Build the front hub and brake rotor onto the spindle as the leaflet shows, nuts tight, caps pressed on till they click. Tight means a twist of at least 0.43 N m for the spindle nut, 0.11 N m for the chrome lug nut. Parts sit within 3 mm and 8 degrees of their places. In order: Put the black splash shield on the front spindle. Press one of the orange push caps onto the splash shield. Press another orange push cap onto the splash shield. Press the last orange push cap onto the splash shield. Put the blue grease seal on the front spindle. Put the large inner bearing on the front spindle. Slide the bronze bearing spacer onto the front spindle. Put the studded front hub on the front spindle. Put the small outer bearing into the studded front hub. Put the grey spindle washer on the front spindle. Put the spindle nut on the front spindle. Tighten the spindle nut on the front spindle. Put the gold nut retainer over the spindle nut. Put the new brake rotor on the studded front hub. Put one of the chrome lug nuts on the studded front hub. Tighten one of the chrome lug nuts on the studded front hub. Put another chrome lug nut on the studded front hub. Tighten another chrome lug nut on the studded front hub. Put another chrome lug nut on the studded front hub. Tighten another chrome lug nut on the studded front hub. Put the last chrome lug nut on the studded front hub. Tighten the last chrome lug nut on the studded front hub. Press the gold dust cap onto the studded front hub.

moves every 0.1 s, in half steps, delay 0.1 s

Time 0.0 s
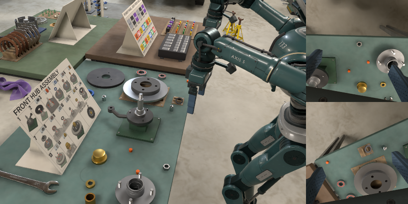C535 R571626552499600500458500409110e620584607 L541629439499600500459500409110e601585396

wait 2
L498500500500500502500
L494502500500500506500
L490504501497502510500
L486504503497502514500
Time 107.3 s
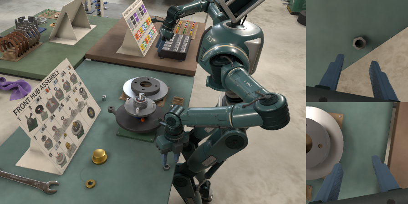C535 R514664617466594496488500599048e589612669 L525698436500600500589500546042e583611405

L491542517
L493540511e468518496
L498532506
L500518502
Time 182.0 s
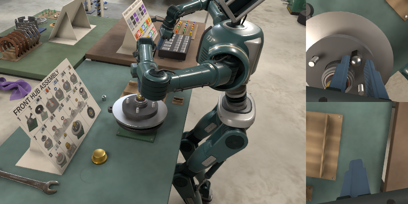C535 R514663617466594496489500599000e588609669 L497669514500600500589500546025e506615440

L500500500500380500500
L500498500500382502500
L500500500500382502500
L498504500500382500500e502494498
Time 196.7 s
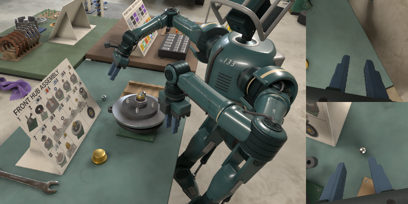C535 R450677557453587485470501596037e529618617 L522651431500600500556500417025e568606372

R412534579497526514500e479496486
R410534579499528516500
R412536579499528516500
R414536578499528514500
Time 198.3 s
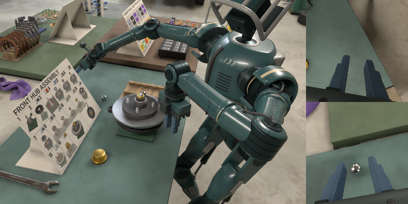C535 R400697604432571517524500597037e506627596 L522652431500600500556500417025e568606372

R494510496
R493520489
R495526492
R498528496
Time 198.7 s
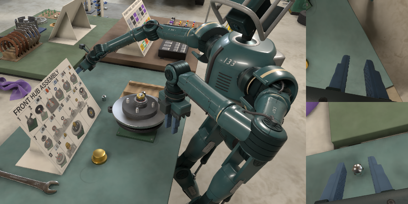C535 R399700603432571517524500597037e505629593 L522652431500600500556500417025e568606372

R500528500
R500526500
R500514500
hold
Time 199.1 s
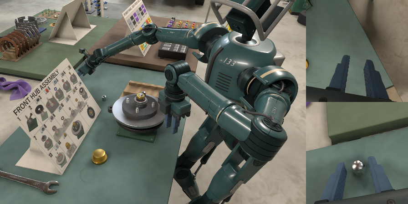C535 R399705603432571517524500597037e504633591 L522652431500600500556500417025e568606372

R500500500
R500500500500500500463
hold
hold
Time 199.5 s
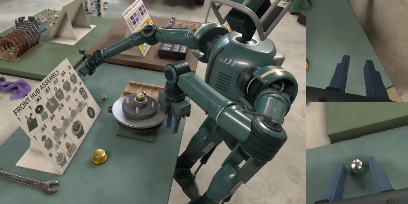C535 R399705603432571517524500597030e504633591 L522652431500600500556500417025e568606372

R500500502
hold
hold
hold
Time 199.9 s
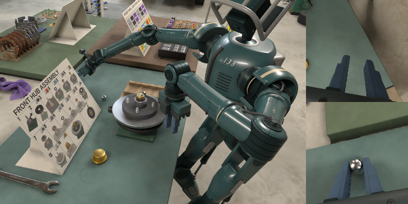C535 R399705603432571517524500597020e504633591 L522652431500600500556500417025e568606372

hold
R502480496
R505458492500498500500
R516446477500490500500
R532448454500480500500
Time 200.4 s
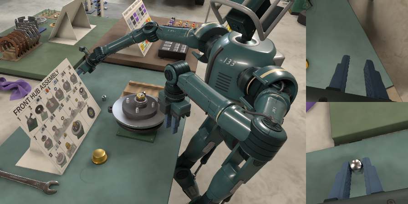C535 R401698600431571515521500598020e506627596 L522652431500600500556500417025e568606372

R547454431500470500500
R561462416500462500500e548468554 Le500502500
R565466407498458500500e546476550
R568468405498458500500e543486537
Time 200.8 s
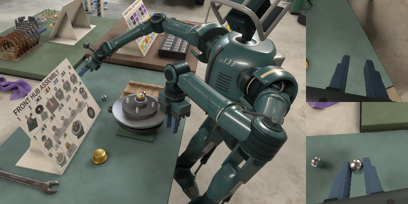C535 R411691587429571500500499600020e513621605 L522652431500600500556500417025e568606372

R570468405500460500500e542488531
R570468405500460500500e532492525
R570468405498458498500
R570468405498458498500
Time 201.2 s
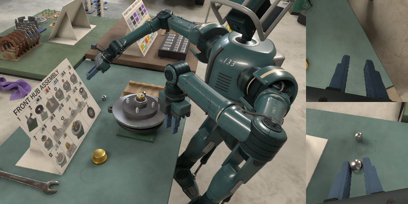C535 R427683564433571477467500595020e524618613 L522652431500600500556500417025e568606372

R572466405500458500500
R572466405500458500500
R572466405498458500500
R571468407498460500500
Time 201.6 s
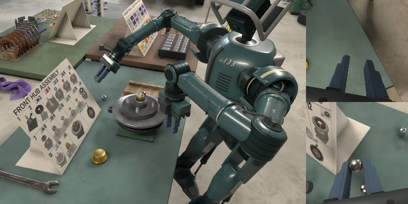C535 R442676544443571458441500581020e527618615 L522651431500600500556500417025e568606372

R572468405498460500500e492490493
R571468407500458498500e485486489
R574466405500458498500e481482486
R573468409500460500500
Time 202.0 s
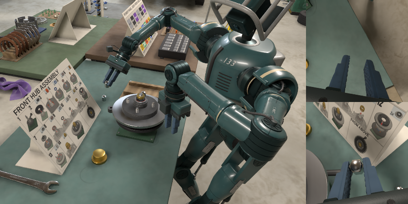C535 R457669524458571443420500560020e525616614 L522652431500600500556500417025e568607372

R575466410498460500500
R573468411498460500500
R569472417500462500500
R560480426500466500500
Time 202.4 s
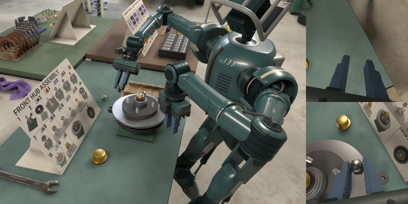C535 R471663508473571434407500538020e520613610 L522651431500600500556500417025e568607372

R542500451498476498500e474486474
R522518476498488498500e483494483
R507516492e494502496
R502508498
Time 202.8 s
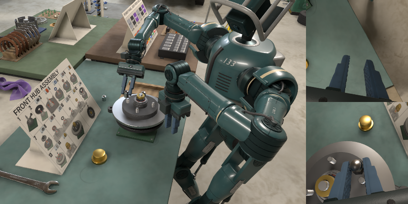C535 R478664498484571431403501523020e514611605 L522651431500600500556500417025e568606372

hold
hold
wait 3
R498500502
hold
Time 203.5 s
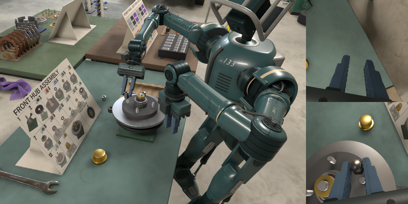C535 R478664498484571431403501524020e514611605 L522651431500600500556500417025e568607372

hold
hold
R503504508
R505508516
R505510518
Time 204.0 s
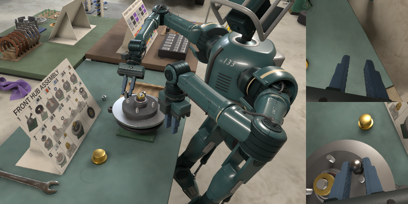C535 R479665500484571431403501524020e516612606 L522652431500600500556500417025e568607372

R505510516
R503508510
R500506504
R500508500
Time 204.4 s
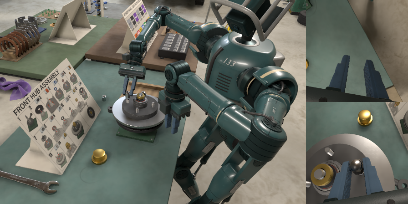C535 R479667503484571431403501524020e517613608 L522651431500600500556500417025e568607372

R500512500
R500514500
R500514500
hold
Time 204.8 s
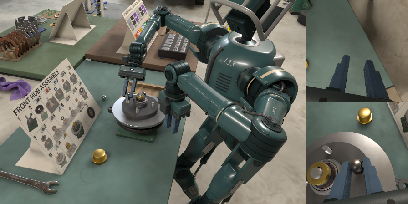C535 R479669503484571431403501524020e517614608 L522652431500600500556500417025e568607372

hold
hold
R500510500
R500518500
R500514500
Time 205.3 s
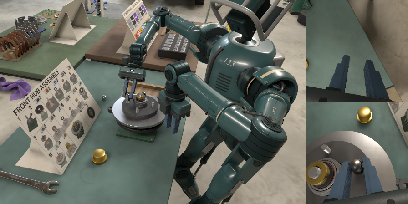C535 R479671503484571431403501524020e516615607 L522651431500600500556500417025e568607372

hold
hold
R500502500500500500510
R500502500500500500504
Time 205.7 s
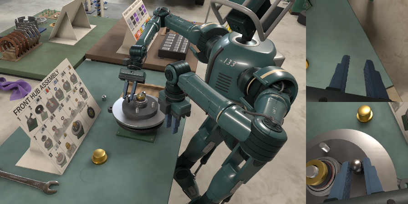C535 R479672502483571431403500523021e516615607 L522651431500600500556500417025e568607372

hold
hold
hold
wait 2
R500478498
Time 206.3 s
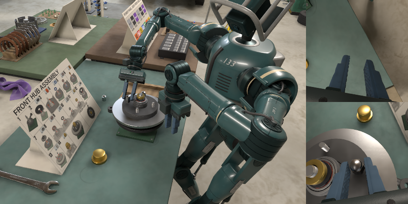C535 R479672502483571431403500523025e516615607 L522652431500600500556500417025e568607372

R498460498502498500500
R498458496506482498500
R500466494512462499500
R504476494518438499500
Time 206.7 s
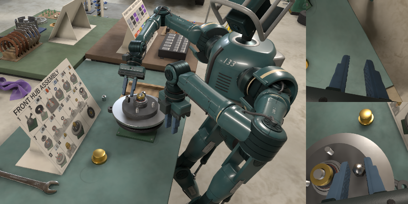C535 R479665502490573432401500515025e515613605 L522651431500600500556500417025e568607372

R508484499524420502500e449480440
R508488501526410506500
R506488500525406510500
R504490502525408514500
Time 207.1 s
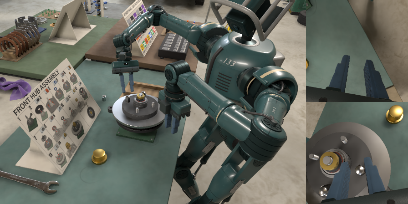C535 R480662502519582447406499466025e507609596 L522651431500600500556500417025e568606372

R498490504521408520500e460476419
R494490504516410523500e472472428
R492490503514408525500
R490490501510408527500
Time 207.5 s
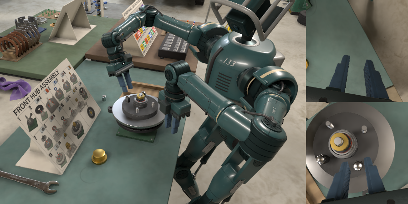C535 R480659502533592479448499414025e498605579 L522652431500600500556500417025e568606372

R488490497504410528500
R486492497498410530500
R486494495496410528500e501486490
R487496493492412525500e504490504
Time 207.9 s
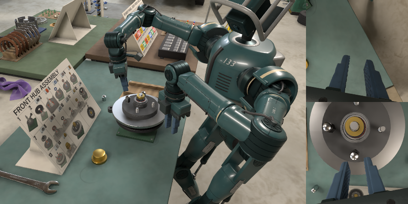C535 R478657502515599502522499402025e496601570 L522652431500600500556500417025e568606372

R491502491488422523500e505498514
R492516493491448515500
R494526494496478506500
R496520496
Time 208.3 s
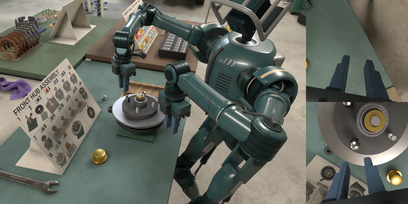C535 R476659500500600500564500423025e496602572 L522651431500600500556500417025e568606372

hold
hold
hold
R513514511
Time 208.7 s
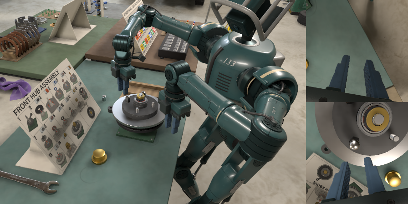C535 R475661500500600500564500423025e496603571 L522651431500600500556500417025e568606372

R527528520
R525538520
R515540511
R508540505
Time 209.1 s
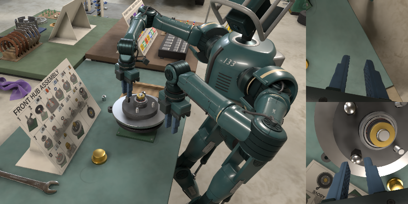C535 R480668503500600500564500423025e496606576 L522651431500600500556500417025e568606372

R502536502
R500522500
hold
R500500500500498500500
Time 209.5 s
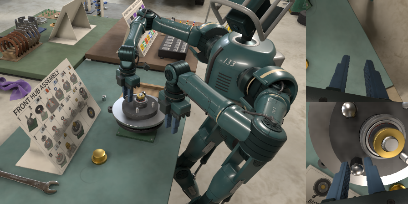C535 R480673503500600500564500423025e496608576 L522651431500600500556500417025e568606372

R500498500500498500476
hold
hold
hold
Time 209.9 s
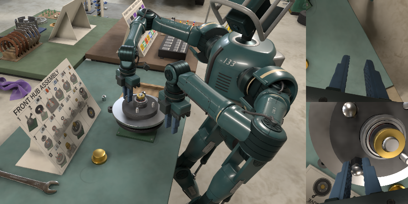C535 R480673503500600500565500424018e496608576 L522651431500600500556500417025e568606372

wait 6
R500498498500550500500
R500500498500598500500e500490496
R500500498500618500500
R500500498502618500500
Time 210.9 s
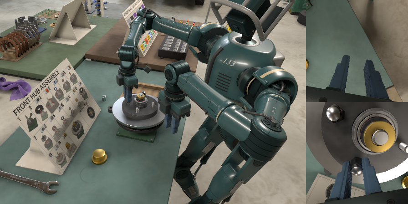C535 R480673503500600500524500403018e496607576 L522651431500600500556500417025e568606372

R500500498502618500500e500492496
R500500498502620500500
R500500498502620500500e501486492
R500500498502620500500
